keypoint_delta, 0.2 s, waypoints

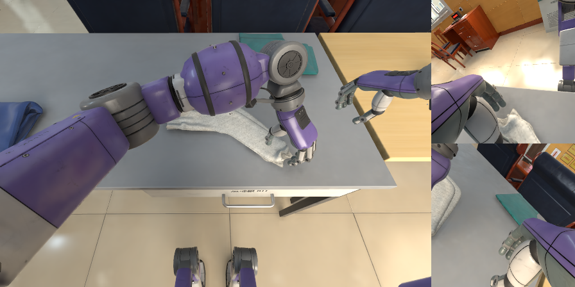R 342 339 288, 1 100 0, -41 1 91, 37, tips 15 21 124, 21 72 125, 4 73 125, -12 72 121. L 169 395 205, -5 100 5, -71 -7 71, 59, tips 15 -10 125, 21 -83 125, 4 -84 125, -12 -84 122. Base. Head 0 60. Camera 1191, 0 87 50, 100 0 0

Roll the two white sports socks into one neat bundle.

R500500500502501496498501504t500499500i500501500m500500500 L502514499504500498496500502t500500500i500499500m500499500r500500500 B500500500 E500499
